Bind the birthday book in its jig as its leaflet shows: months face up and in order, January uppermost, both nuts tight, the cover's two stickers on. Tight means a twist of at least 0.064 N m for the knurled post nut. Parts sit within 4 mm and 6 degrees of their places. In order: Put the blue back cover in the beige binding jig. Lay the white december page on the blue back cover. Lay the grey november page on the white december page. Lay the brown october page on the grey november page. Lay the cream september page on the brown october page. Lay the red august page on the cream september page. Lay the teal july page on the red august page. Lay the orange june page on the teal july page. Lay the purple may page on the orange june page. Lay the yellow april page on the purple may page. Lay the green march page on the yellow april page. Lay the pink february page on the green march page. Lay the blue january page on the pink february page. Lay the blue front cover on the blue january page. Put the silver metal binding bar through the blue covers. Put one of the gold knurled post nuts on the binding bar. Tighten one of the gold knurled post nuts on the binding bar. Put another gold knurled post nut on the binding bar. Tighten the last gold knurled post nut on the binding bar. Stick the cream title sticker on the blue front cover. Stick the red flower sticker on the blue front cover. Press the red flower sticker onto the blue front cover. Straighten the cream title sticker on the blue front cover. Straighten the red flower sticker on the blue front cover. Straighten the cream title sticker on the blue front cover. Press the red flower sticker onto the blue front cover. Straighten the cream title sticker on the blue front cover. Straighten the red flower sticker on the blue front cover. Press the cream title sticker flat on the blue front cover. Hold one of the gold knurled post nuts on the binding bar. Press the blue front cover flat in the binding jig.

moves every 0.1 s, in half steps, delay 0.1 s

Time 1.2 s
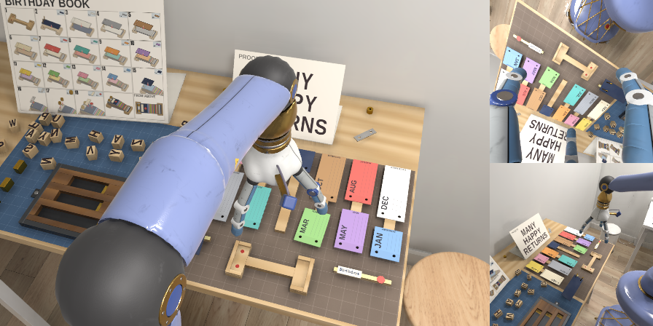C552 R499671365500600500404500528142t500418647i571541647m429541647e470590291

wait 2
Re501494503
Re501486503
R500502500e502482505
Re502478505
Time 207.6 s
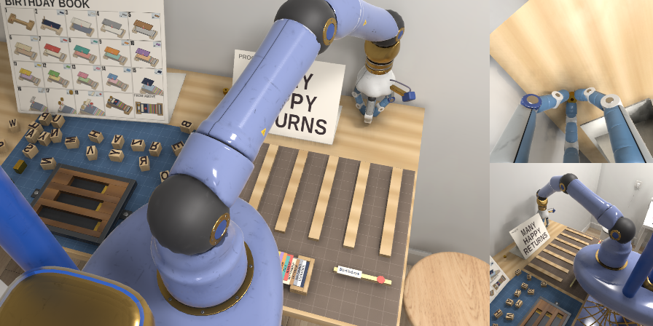C552 R561724461500600500402500478011t500487645i512507645m489507645e515620409

R500468496
R495446481
R489434459i491495495e479424478
R482448428
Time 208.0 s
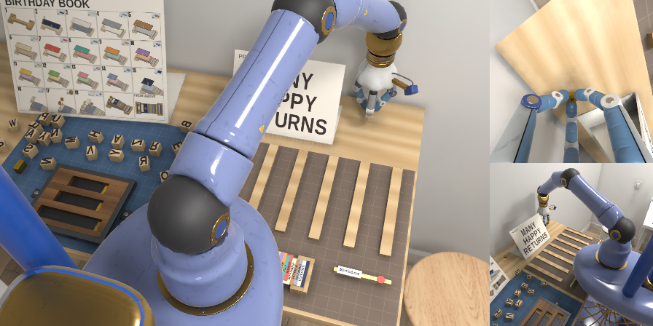C552 R560715459500600501402500478011t500487645i512507645m489507645e513613407

R477468402
R473478392
R469482392497502501500
R463486394497506501500
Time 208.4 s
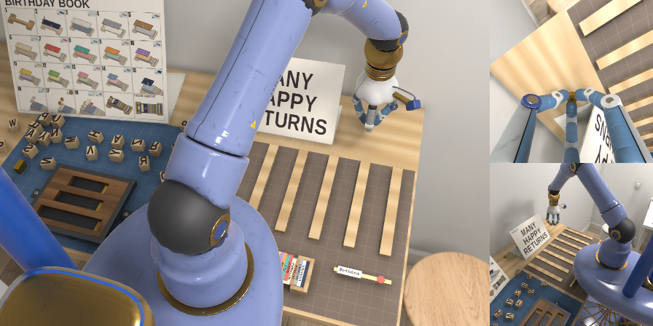C552 R555709438501600501402501479011t500487645i512507645m489507645e510594398

R458490396497510501500e477446456
R456492397497512501500e475452460
R450496400497514501500e478456459
R450498402497516501500e486460451
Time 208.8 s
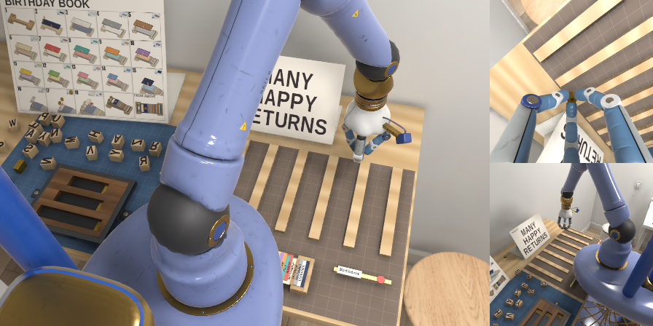C552 R546707415501600501401501486011t500487645i512507645m489507645e505581387

R447498403499516502500e490462446
R449496403499514502500e489466448
R454496412497510501500e493472449
R463498433e495480459
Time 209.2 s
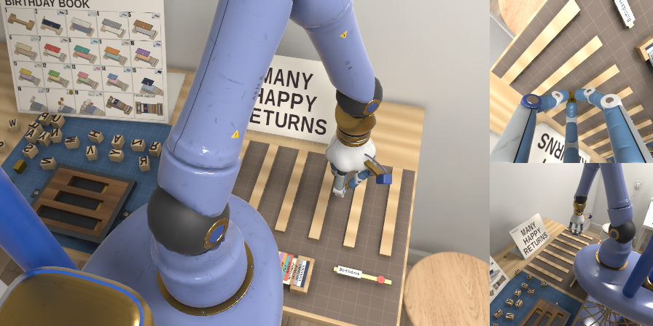C552 R535706394501600501400501497011t500487645i512507645m489507645e502572375

R475500455e495490474
R488500478e498496488
Re499500497
R500500500499500502500
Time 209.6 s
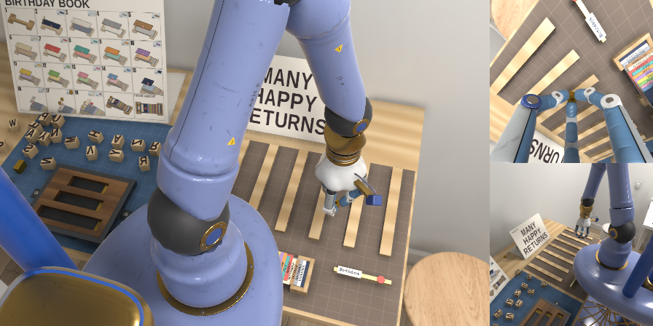C552 R531706385501600500400501499011t500487645i512507645m489507645e501569368

hold
hold
hold
B499504497
B497510492
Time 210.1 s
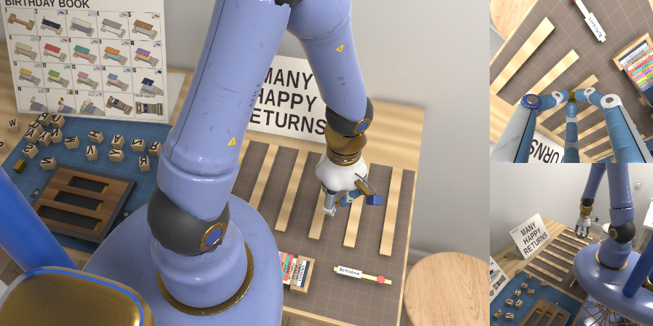C552 R531706385500600500400500499011t500487645i512507645m489507645e501569368

B495517487
B494523481
B492529476
B490535472
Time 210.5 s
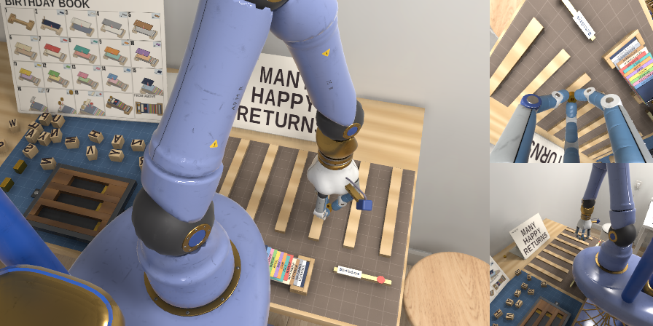C552 R526706383500600500400500503011t500487645i512507645m489507645e496569367

B489539469
B489542467
B489544465
B488545464
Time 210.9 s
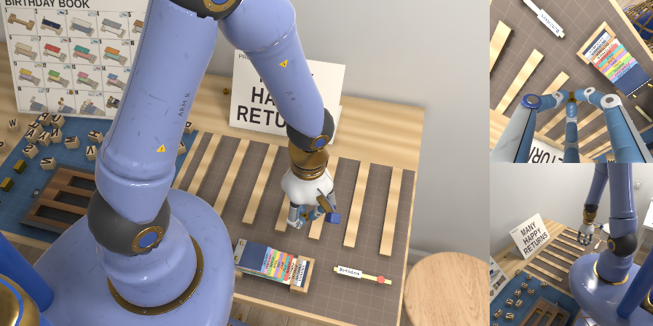C552 R515706378500600500401500511011t500487645i512507645m489507645e482569365

B488544465
B488542466
B489541467
B490537471
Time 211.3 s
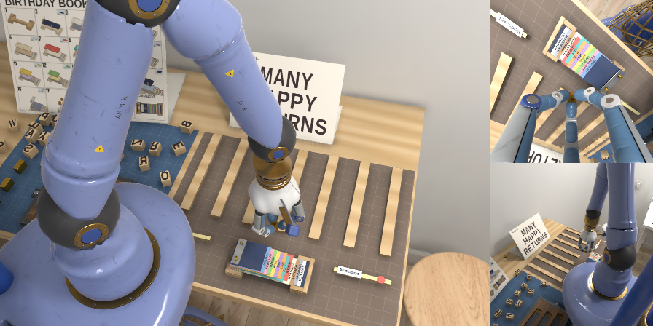C552 R499706374500600500403500523011t500487645i512507645m489507645e466569364

B491532475
B492526479
B494520484
B496514490
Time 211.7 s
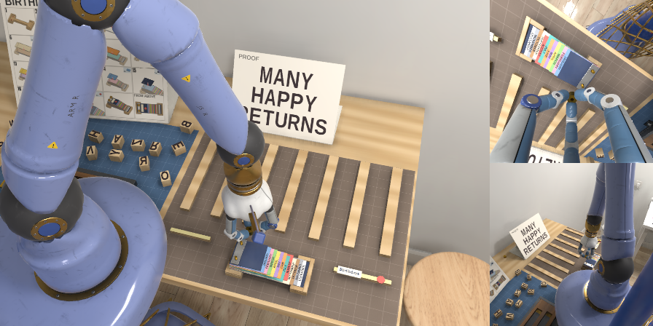C552 R487706372500600500405500530011t500487645i512507645m489507645e454569365

B498506495
hold
hold
Rt501506497i490495494m508497496
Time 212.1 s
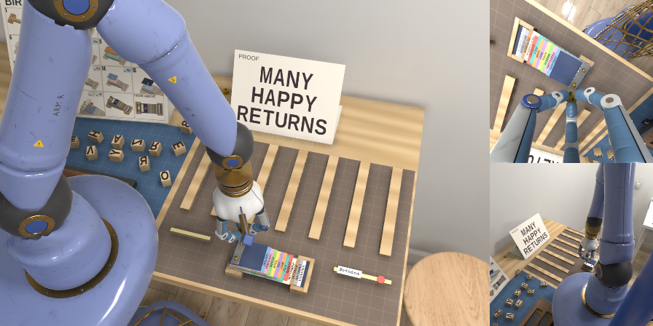C552 R484706371500600500405500532011t500487645i512507645m489507645e451569365

hold
hold
R497504501500492500500
R492510503500484500500
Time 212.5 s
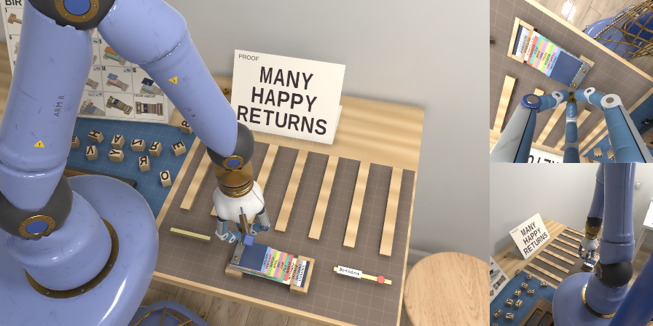C552 R484706371500600500405500532011t500487645i512507645m489507645e451569365

R490512503500482500500e512504492
R492512503500482500500e513504488
R495508502500488500500e510504491
R497504503e505502493
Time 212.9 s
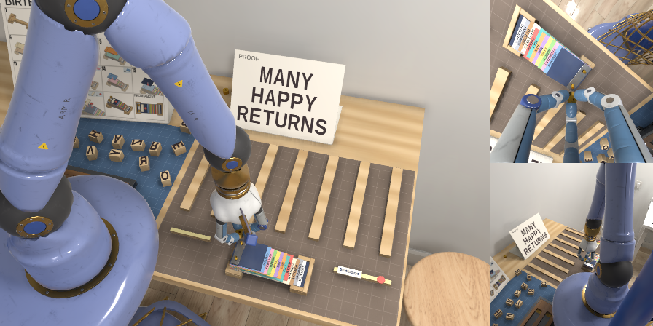C552 R483709372500600500402500520011t500487645i512507645m489507645e453570364

Re502500496
hold
hold
R501504492
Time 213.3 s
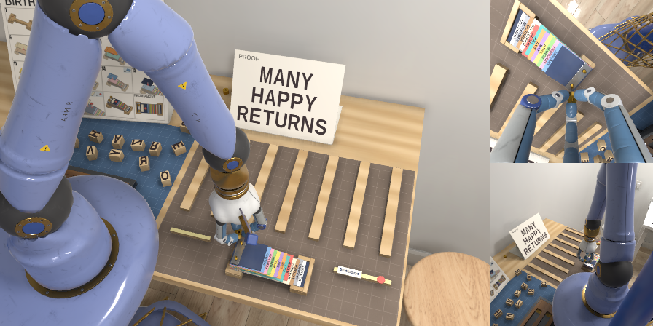C552 R482709372500600500402500518011t500487645i512507645m489507645e454571363

R504508484
R504508484
R503508493
R499506497
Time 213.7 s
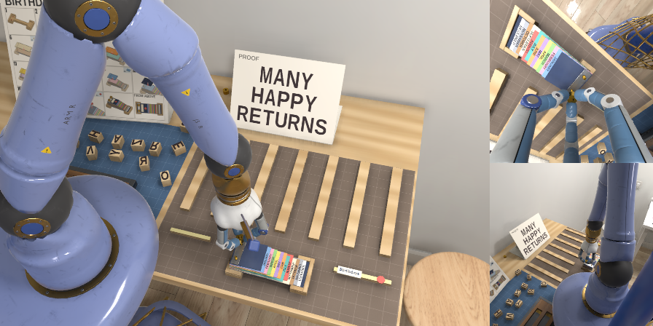C552 R483710370500600500402500518011t500487645i512507645m489507645e456571362

R498504499
R498504499
R501504498
hold
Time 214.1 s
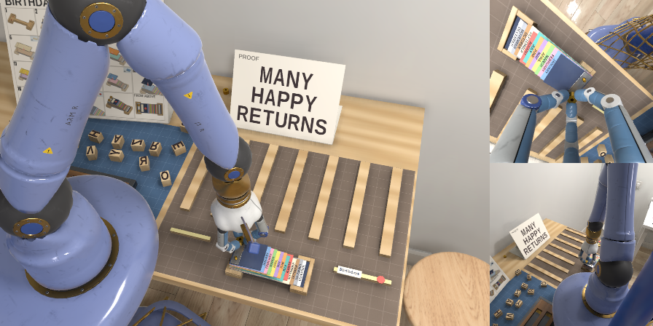C552 R483712369500600500402500518011t500488645i512507645m489507645e457572362

R503500499
R502500501
R502502501
R501502503
R499502502t501506498i491495496
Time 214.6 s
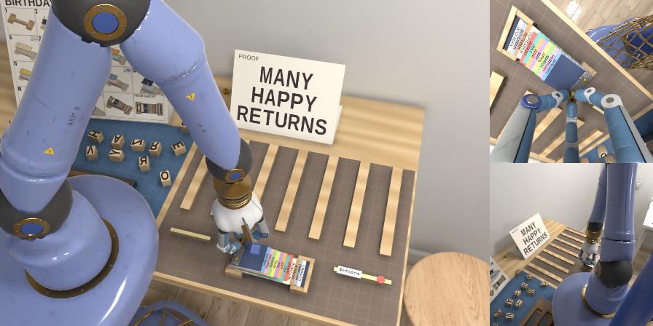C552 R483712369500600500402500518011t500488645i512507645m489507645e458573362

R500504500
R498506499
R498506499
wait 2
R498506499500546500500
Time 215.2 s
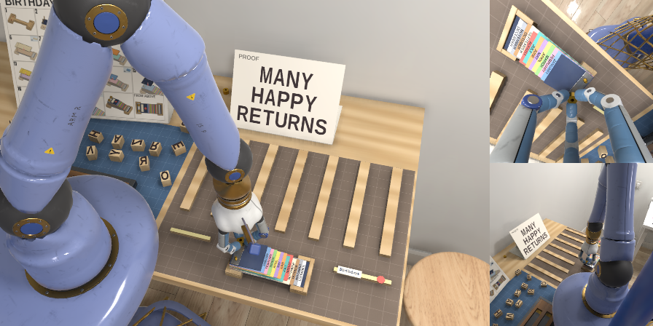C552 R483712369500600500402500518010t500488645i512507645m489507645e458573362

R498506499500592500500
R498504499499610502500
R498506499499610502500
R498506499500610500500
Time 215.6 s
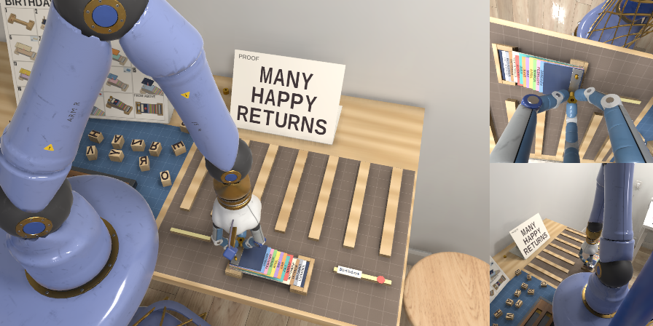C552 R483712369500600500419500559010t500488646i512507645m489507645e457573365

R498504499500610500500
R498506499500610500500
R497506501497612501500
R497504501499612502500
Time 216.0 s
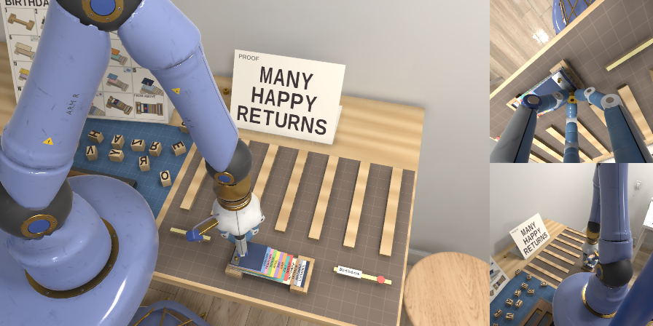C552 R483713369500600501500499600010t500488646i513507645m489507645e456573370

R497504501500612500500
R498506499498612499500t501506497
R497506501500610500500e494512541
R499504502500610500500
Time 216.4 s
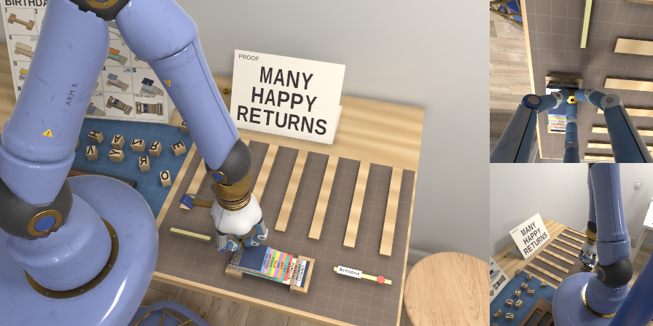C552 R483713369500600500575500566010t500488646i512507645m489507645e454574377

R499504502500610500500
R499504502500612500500
R499504502498612499500
R501506503497610501500
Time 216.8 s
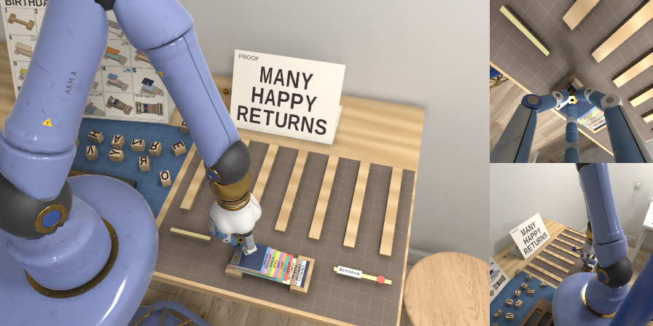C552 R483713369500600501599500488010t500488645i512507645m489507645e451577385

R502504501500612500500
R502504501500612500500
R502504501498612499500t501506497i490495495m507497497
R502504501498612499500e490524539
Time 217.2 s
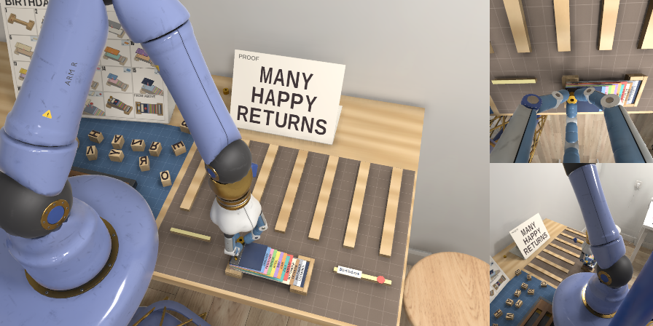C552 R483713369500600500557501418011t500488646i512507645m489507645e449580393

R503504499498610499500
R503504499500610500500
R503504499501610498500
R501504498498612499500e491526533
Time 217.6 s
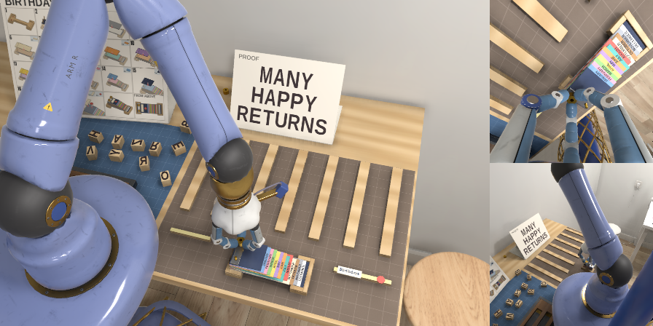C552 R483713370499600500478500403011t500487645i512507645m489507645e447584400

R501504498498612499500
R501504498498612499500
R501504498500602500500
R501504498500564500500
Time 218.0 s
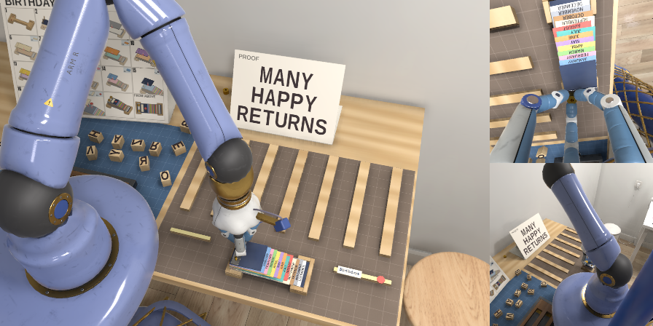C552 R483713370500600500417500444011t500487645i512507645m489507645e444589406

Rt501507497i491497496
hold
hold
Rt501503499i495498498m504498499
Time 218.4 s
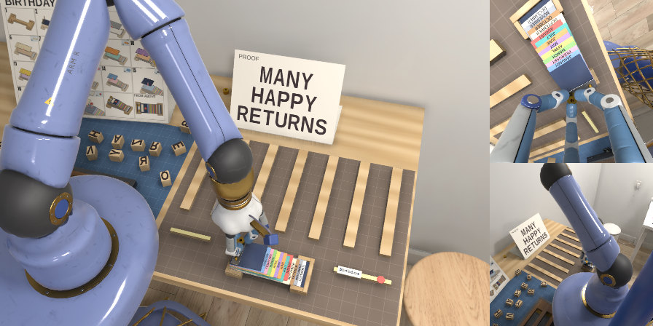C552 R483713370500600501402500479011t500488645i512507645m489507645e444590407

R499500497t500499500i500499500m501500500
Rt500499500i501500500m499500500
R500500500t500498500i502501500m499501500
R500496500
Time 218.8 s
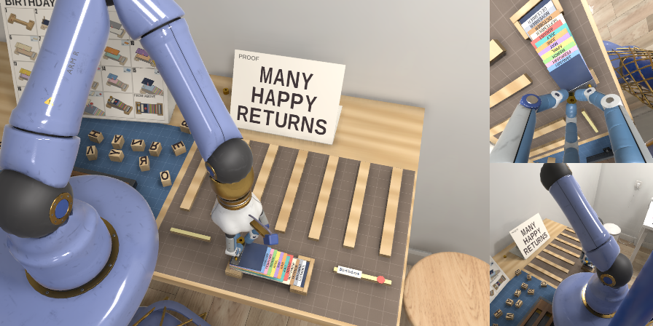C552 R483712369500600500402500479013t500486646i513507645m487507646e444590407

R500490500
R498480499
R498476499i499499500m500500499
R498484499t500499500i500500501m499500500
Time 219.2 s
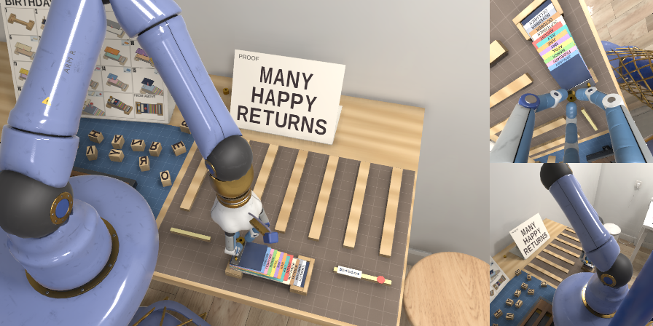C552 R483710369500600500402500479016t500485646i514508645m486508646e442588406

Rt500498501i501500501m498501501
Rt500497501i502501501m498501501
hold
Rt500503500i497499500m503499500
Rt500503500i497499500m503499500
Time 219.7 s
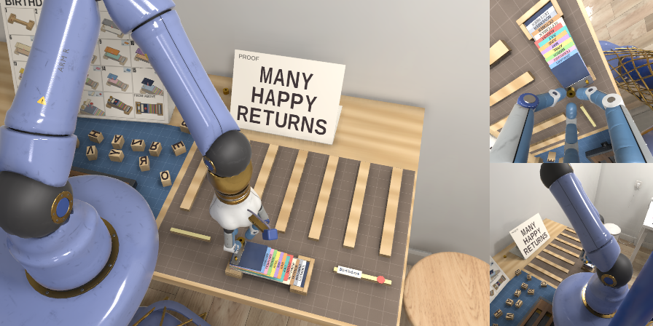C552 R483708369500600500402500479019t500482647i515509646m485509646e441587406

Rt500503500m503498500
Rt500504500i498498500m502498500
Ri498498500m502498500
Rt500504500i498498500m503498500
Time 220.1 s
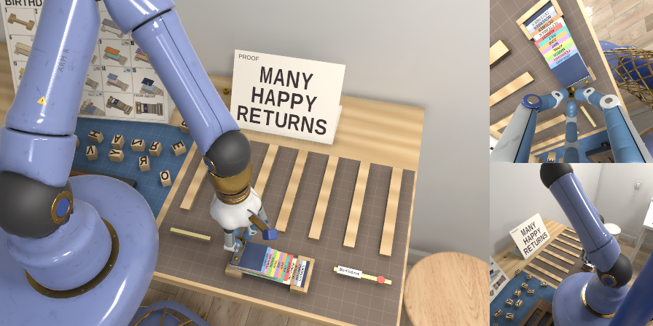C552 R483708369500600500402500479011t500487647i512507646m488507647e441587406

Rt500505499i497499500
Rt500505499i497499500m503498500
Ri497498499m504498499
Ri497498499m504498499
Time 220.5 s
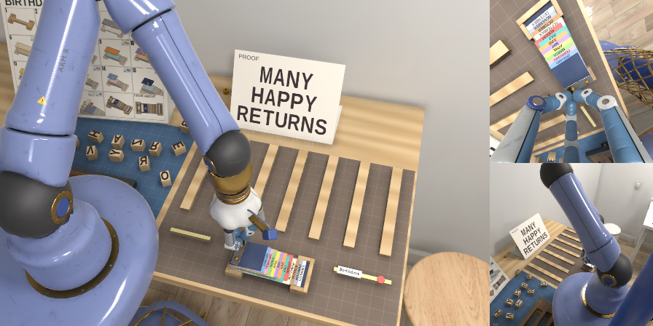C552 R483708369500600500402500479002t500493646i509505646m492505647e441587406

Ri497498499
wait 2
R500498500500482500500e499502502
R500498500500458500500
R500500500500426500500
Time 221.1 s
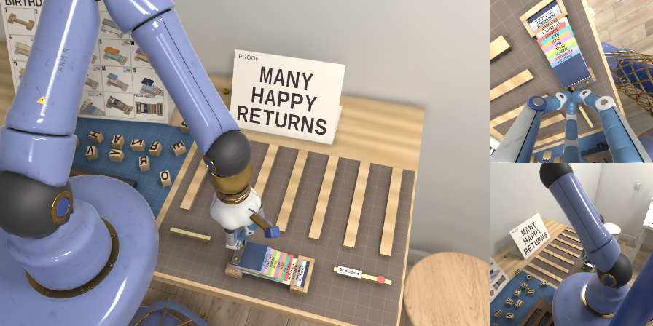C552 R483708369500600500405500469000t500493646i507505646m493504647e440587406

R500500500500398500500
R501500498500388500500
R500500500500384500500
R500500500500386500500
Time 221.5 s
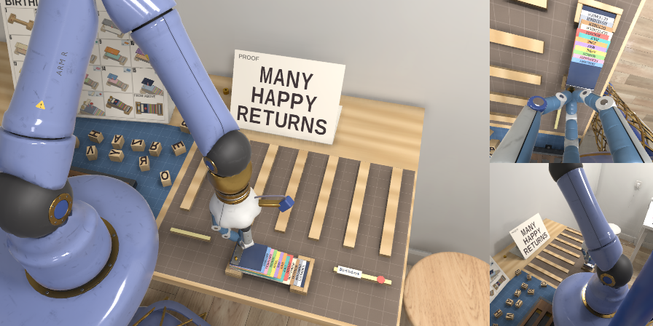C552 R483708369500600500452500412000t500493646i507505646m493504647e442582400

R500500500499384502500e512482466
R500500500501386503500
R500500500502388501500
R501500498502388501500
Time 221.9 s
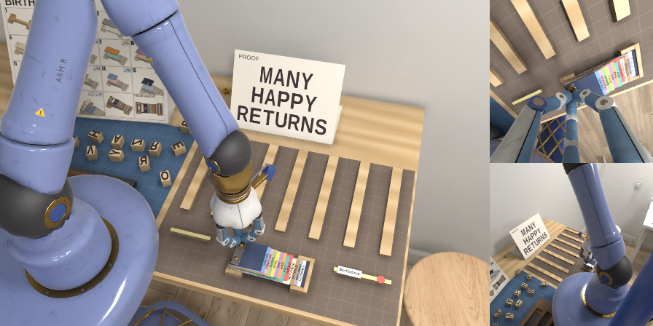C552 R483708369500600500528500404000t500493646i507505646m493504647e445577392

R500500500500384500500e510486465
R502500501500384500500
R500500500502384501500
R500500500501386503500
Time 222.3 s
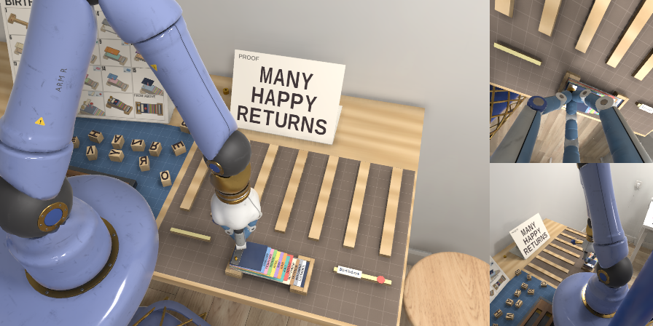C552 R483708369500600500592500461000t500493646i507505646m493504647e448574383

R500500500499386502500
R499500502500386500500
R500498500502386501500
R501498498502386501500
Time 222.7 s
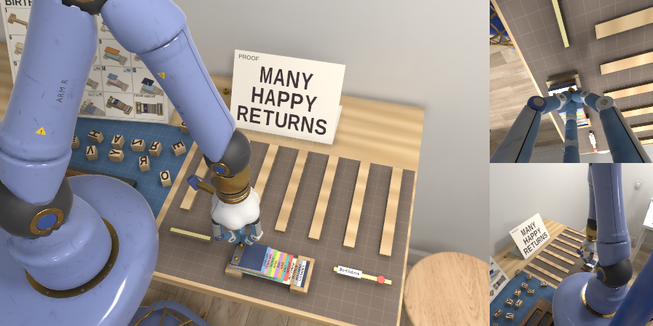C552 R483708369500600500584500555000t500493646i507505646m493504647e450572375

R500500500500386500500e506498474
R499500502500388500500
R499500502499388502500
R501500498499388502500
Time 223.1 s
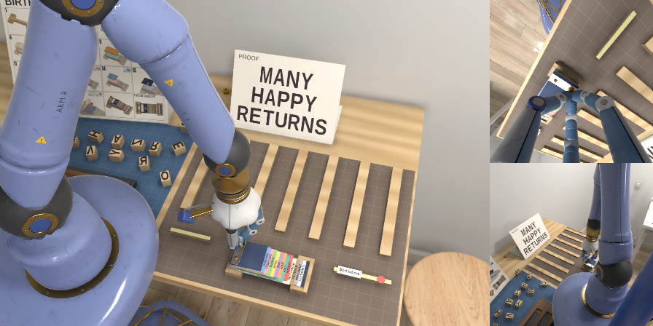C552 R483708369500600500521500598000t500493646i507505646m493504647e452571368

R500500500502386501500
R500498500502386501500
R498500499500392500500
R500504500500416500500
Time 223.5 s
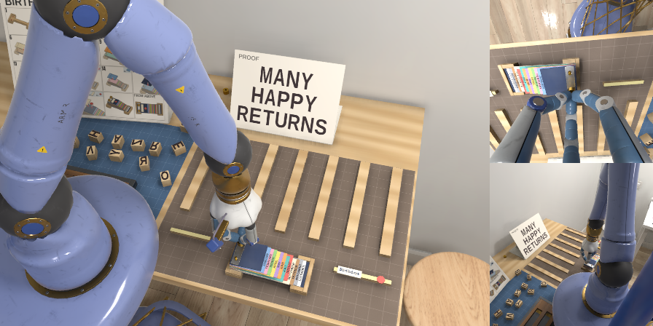C552 R483708369500600500439500579000t500493646i507505646m493504647e454570362

R500508500502446501500
R500512500502472501500
R500512500500492500500
Ri496498498m504499498
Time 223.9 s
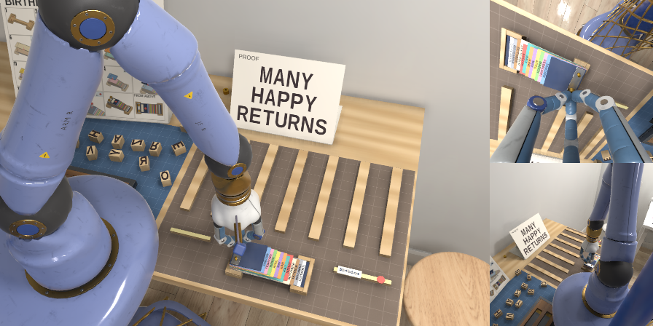C552 R483709369500600500409500542000t500492646i507504646m493504646e456571358

Ri494497498m506498497
Ri492496497m508498497
Ri491495497m509498497
R502510501500510500500i490495497m511498497
R502510501500550500500m512498496e504506523
